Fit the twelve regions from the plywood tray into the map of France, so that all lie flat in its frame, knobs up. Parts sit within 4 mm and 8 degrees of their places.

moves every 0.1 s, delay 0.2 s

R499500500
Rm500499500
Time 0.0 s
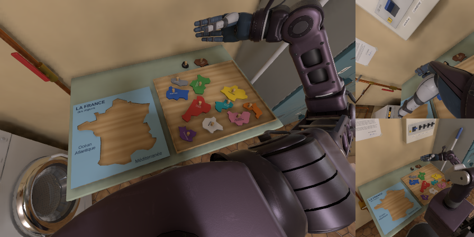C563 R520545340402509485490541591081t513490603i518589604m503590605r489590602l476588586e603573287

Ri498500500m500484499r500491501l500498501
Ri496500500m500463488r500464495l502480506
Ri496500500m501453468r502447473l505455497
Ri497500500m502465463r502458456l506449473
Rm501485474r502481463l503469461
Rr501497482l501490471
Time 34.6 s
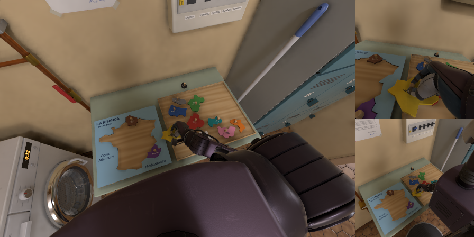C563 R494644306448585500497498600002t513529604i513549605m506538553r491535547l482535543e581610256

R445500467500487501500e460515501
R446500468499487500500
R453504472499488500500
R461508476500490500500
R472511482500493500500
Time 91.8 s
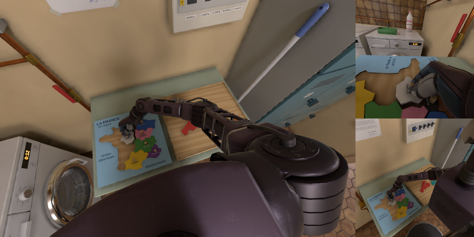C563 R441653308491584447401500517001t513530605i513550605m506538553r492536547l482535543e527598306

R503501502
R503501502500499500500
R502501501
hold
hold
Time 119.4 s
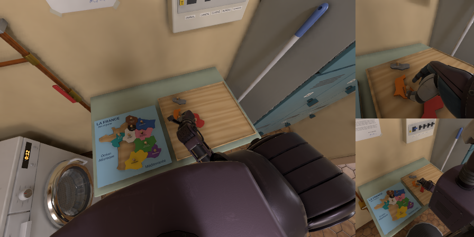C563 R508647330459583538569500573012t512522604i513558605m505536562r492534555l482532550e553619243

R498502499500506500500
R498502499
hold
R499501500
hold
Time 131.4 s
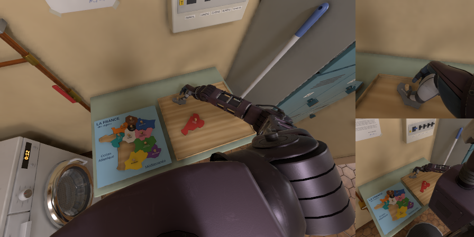C563 R510649363442581496493500600012t513522604i513557605m506536562r492534555l482532550e581595294

hold
R495505502500500501500
R491510505
R490513505
R491514503t500502500i500498500
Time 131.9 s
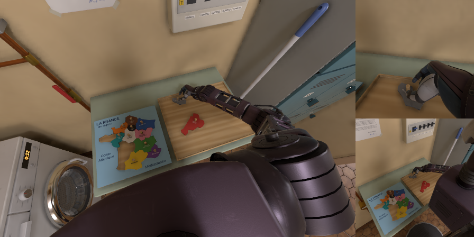C563 R508651365441581496493500600012t513522604i513557605m506536562r492534555l482532550e578596295

R495511500t500503500i500497500
R497506499t500502500i500498500
R499503499t500503500i500498500
R499501499t500498500i500501500
Rt500503499i501496499m500501500
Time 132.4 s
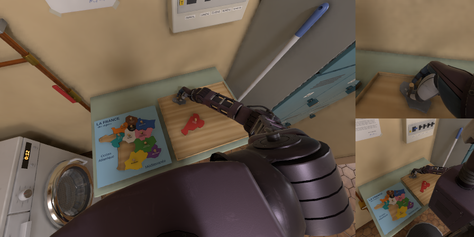C563 R505655365441581495493500600008t513524604i513555605m506536562r492534555l482532550e574598296

Rt499503500i500497500
hold
Ri500498501
Rt500503501i500497501
Ri500496500
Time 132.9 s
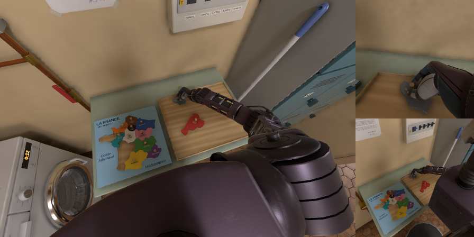C563 R505656365441581496493500600004t512528604i513552605m506537562r492534555l482532550e574598296

Rt500504500i500497500
Rt501504498i501495498
Rt501508497i502490497m500500498r500500498l500501498
R499499499t501509497i502490496m500500497l501500498
R499494499r500500497l501500498
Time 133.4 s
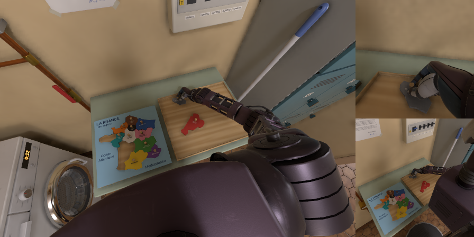C563 R505656365441581496493500600002t513529605i513550606m506537562r492534555l482532550e574598296

R500488500i501491497m500500497l501500498
R500483500t501510497r500500498
R499481499m500500497r500500498l500500498
R499484499
R499489499m500500497r500500498l500500498
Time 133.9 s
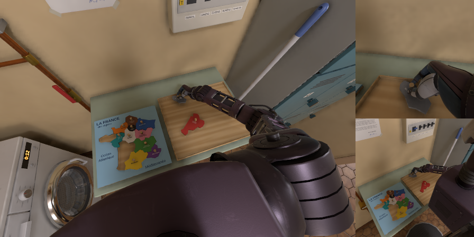C563 R505649365441581496493500600001t513529604i513549605m506537557r492534551l483533546e576596296

hold
R499498499m500500498r500501498l500501498
hold
Rm500501498
hold
R496497497r500501499l500501499
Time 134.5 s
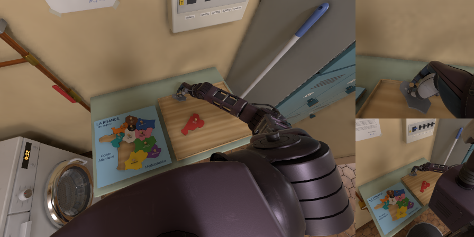C563 R505647365441581496493500600002t513529604i513549605m506538554r492534548l482534544e577596296

R490494493500499500500
R480495487500497499500
R471497482500495499500
R461498476501493499500
R453499471501492499500
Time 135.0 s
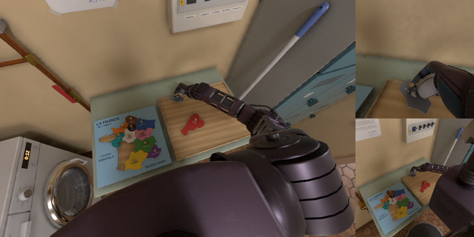C563 R498645361442581493489500599002t513529604i513549605m506538553r492535547l482535543e575598295

R449499468500491499500
R448499467500491499500e472512501
R448499467500491499500
R448500467500490499500
R448499467501490499500
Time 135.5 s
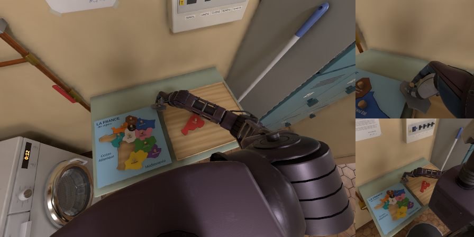C563 R471645344445582485473500596002t513529604i513549605m506538553r492535547l482535543e560606295

R447499467501491499500
R448500467500491500500
R447500467500491500500e460503498
R448500467500491500500e459500498
R448499467500491500500e458499496
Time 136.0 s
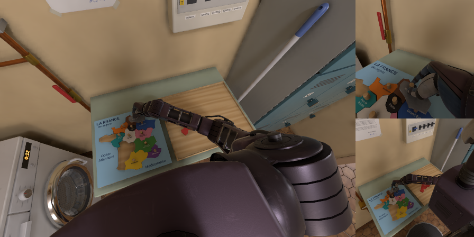C563 R444645327450583476457500590002t513529604i513549605m506538553r492535547l482535543e540610294

R448499467500491500500e456497494
R450500468500491500500e457494494
R459502473500493500500e464489499
R468506479500494500500e472487504
R480511488e481488506
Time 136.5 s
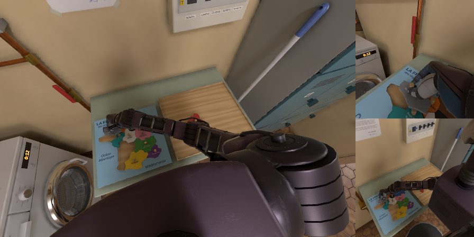C563 R418645311454583468443500582002t513529604i513549605m506538553r492535547l482535543e518607292

R491515494e490492505
R498513498500499501500e495496503
R500509499e498497503
R500505500500500500500e499497504
Re499497504
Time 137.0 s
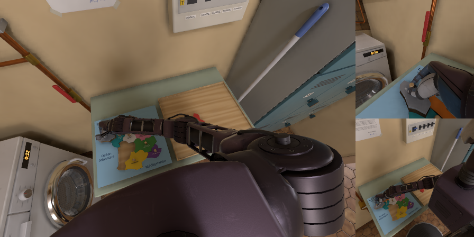C563 R412651307455583466440499580002t513529604i513549605m506538553r492535547l482535543e512603294

hold
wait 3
R500500499
R501500499
hold
hold
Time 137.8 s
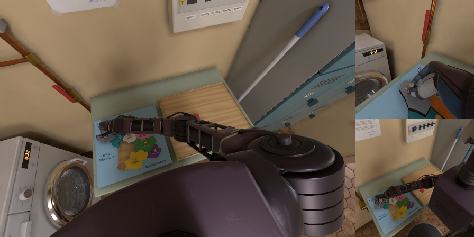C563 R412652307455583466440500580002t513529604i513549605m506538553r492535547l482535543e512602295

hold
R499500500500498499500
R499501500500497498500e496491509
R499502500500498498500e496492508
R500503500e498495505
R500505499e498497503
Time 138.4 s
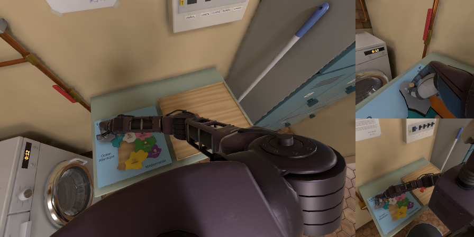C563 R412652307457583465438501578002t513529604i513549605m506538553r492535547l482535543e511601297

R500505499e498497502
R500503499e498497502
R500503500e499497502
R500502500
hold
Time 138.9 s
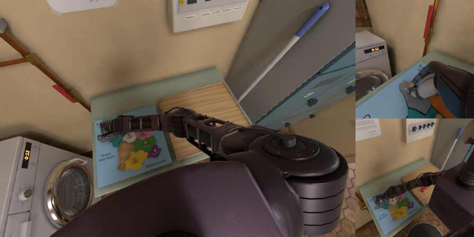C563 R412655307458584465438501578002t513529604i513549605m506538553r492535547l482535543e510599299

hold
Rt500508497i501494498r500501499
Rt500503499i500498499r500501500
Rt500499500i500501500r500499500
Rt500497500i500503500r500499500
Rt500495500i500504500
hold
Rt500498500i499503500m500500502r500500503l500500501
Rm500499505r500499503l500498504
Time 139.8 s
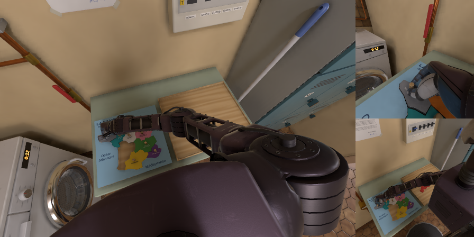C563 R412655307458584465438501578008t513525604i513553605m506538553r492535547l482535543e510598299

R500498499t500498500i500503500m500497505r500499506l500499504
R500493499m500500504l500499502
R501487500t500498500m499501503l501499502
R506478501500501500500m499501503r500500502l501499503
R515473502500503500500l501499502
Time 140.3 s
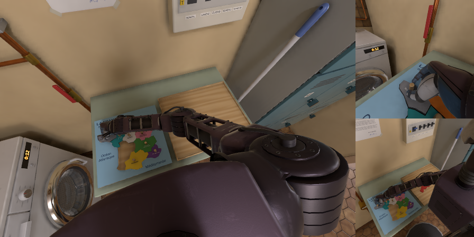C563 R412653307458584465438501578011t512523604i513557605m506537558r492534553l482533546e511598300

R533480505500506500500m500500502r500500502l500500502
R550492507500509500500e551511506
R560497509501511500500m500500501e559512502
R562499509501512500500m500500501e560510497
R562501509500512500500e559507493
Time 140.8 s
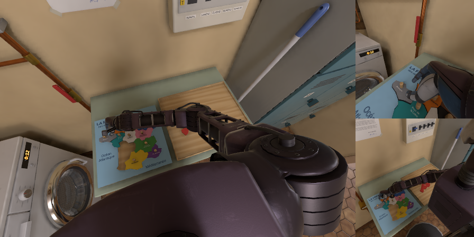C563 R429644310454584470446501584013t512522604i513557605m505537561r492534556l482532550e532602304

R562502509500512500500e558503491
R562502509500512500500e557499489
R562501509500512500500e555494487
R561501509500512499500e553490485
R561501509500512499500e552486484
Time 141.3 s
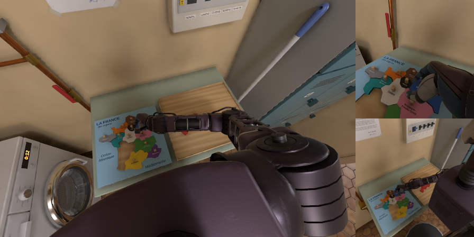C563 R461644316449584482467500594012t512522604i513557605m505537562r492534556l482532550e563602298

R560501509500512500500e550482483
R561501510500512500500e548478482
R561501510500512500500e545474482
R561500510500512500500e541470483
R560500509500512500500e537467484
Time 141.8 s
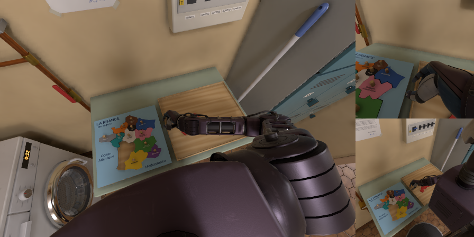C563 R491644321446584492486500599013t512522604i513557605m505537562r492534556l482532550e584595291

R557501509500511499500
R550502508500510499500
R541504507501509500500
R530506505501506500500
R520508504500504499500
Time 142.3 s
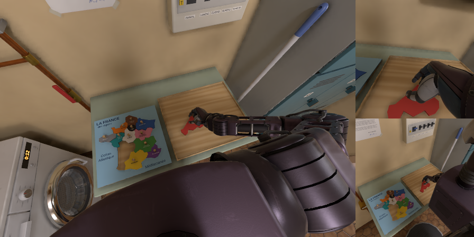C563 R522644326446584504507500600013t512522604i513557605m505537562r492534556l482532550e602578283

R511508502
R505507501500502500500
R501505500500501500500
R499502500
hold
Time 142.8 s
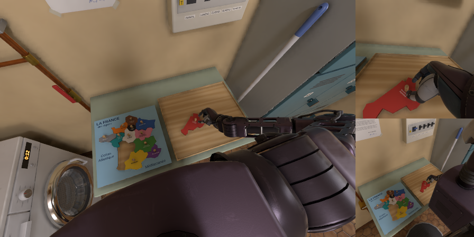C563 R533648328446584508515500599013t512522604i513557605m505537562r492534556l482532550e605575280

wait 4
R498500500
hold
hold
hold
R495504503
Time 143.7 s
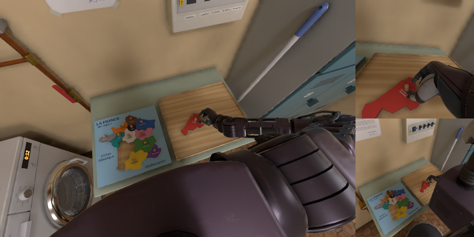C563 R533649328446584508515500599013t512522604i513557605m505537562r492534556l482532550e605576280

R492509507
R491513507
R491514504i499499500
R494511502t500505499i500494499m500500499r500500499
R497507500t501500500i500499500m500500501r499500500
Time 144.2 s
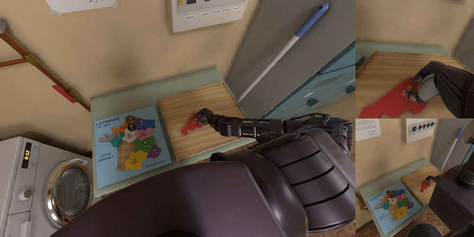C563 R530653330446584508514500599012t512522604i513557605m505537562r492534556l482532550e602580280

Rt501504499i501495499m500499500r500500499
Rt500498500i500501500m500500501r499500500
R499500500t500503500i500496499m500500499r500500499
Ri500497501m500500501r500500501
Rt500503501
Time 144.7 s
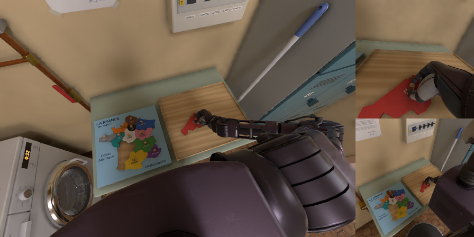C563 R529655330446584508515500599008t513524604i513553605m505537562r491534555l482532550e600583280

Rt499503501i500497501m500500501
Rt499503501i500494500
Rt500505500i501493500
Rt501504499i501495498m500500499r500500499
Rt501508497i502491496m500500498r500500498l500501499
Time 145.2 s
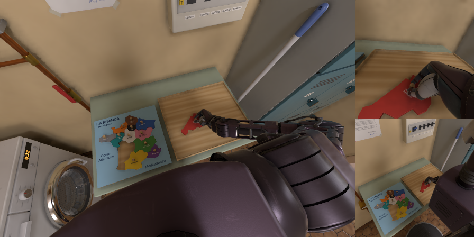C563 R529655331446584508515500599002t512528605i513549607m505537563r492534556l482532550e600583280

Rt501511496i502490496m500500497r500500497l501500498
R499497500i501491496m500500497l501500498
R500492500t501514496i501488496m500500497r500500498l501500498
R500486500t501512497m500500497r500500498l500500498e505488505
R499482500e506485506
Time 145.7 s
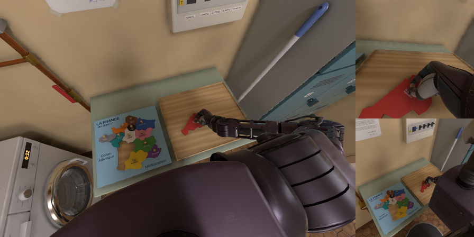C563 R529655330446584508515500599001t512528605i513548606m505537559r492534553l483533548e601583280

R499482500m500500497r500500498l500500498
R499487499
R499492500m500500498r500500498l500501498
Rm500500498r500500498
hold
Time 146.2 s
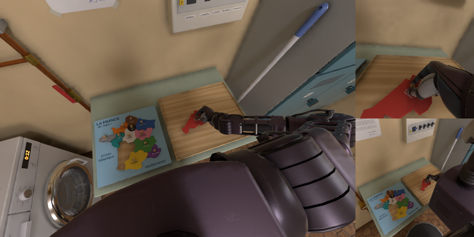C563 R529647330447584508515500599001t512528605i513547606m505537555r492533550l482533545e603577282

hold
R494497498500499500500t502513496m500501499r500501499l500501499
R489494495500498501500
R479495491500495501500
R469497487500493501500
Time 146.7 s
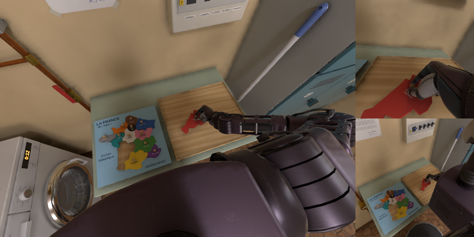C563 R527646330446584507513500599001t512528605i513547606m505538553r492534548l482535543e603577282

R457498483499490501500r500501499
R450499481499488501500e479524509
R445500478499487501500e474526511
R443500477500487501500e470527511
R443500477500486501500e466527512
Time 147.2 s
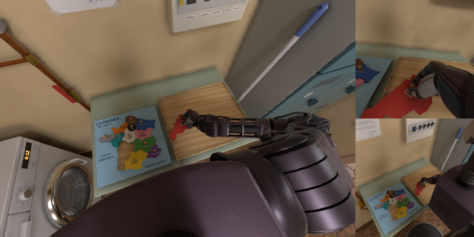C563 R508645322444583498497501600002t512528605i513547606m505538553r492535547l482535543e596586285

R443500477499486501500e463525512
R443499477499486501500e459522512
R444499477500487500500e457519512
R443500477500487500500e453517512
R443500477500487500500e451514511
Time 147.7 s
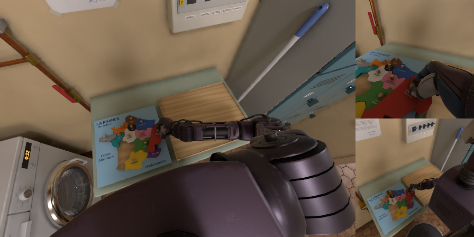C563 R474645308446582482470501595002t512528605i513547606m505538553r492535547l482535543e573602292

R444500477500487500500e451510510
R447501478500487500500
R454504481500489500500
R464508485500491500500
R475511489500494500500t503513496r499501499
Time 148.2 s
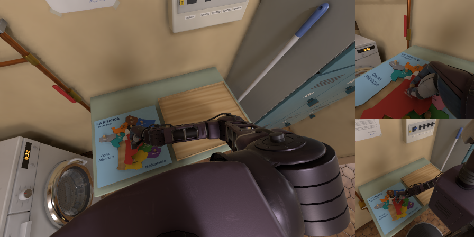C563 R446646297452582470449501586002t512528605i513547606m505538553r492535547l482535543e547607297

R485512494500497500500
R493511497500498500500
R497508498
R499505499
hold
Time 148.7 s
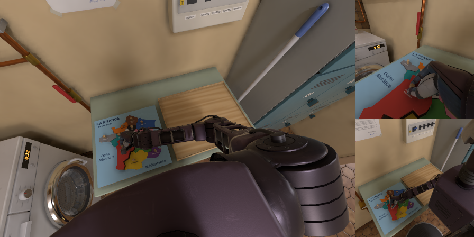C563 R438651293454582467443501582002t513528605i513547606m505538553r491536547l482535543e539609295

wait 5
R500500499
hold
R500500499
hold
hold
R500501499499500500500
R500501500
R500502500499500499500
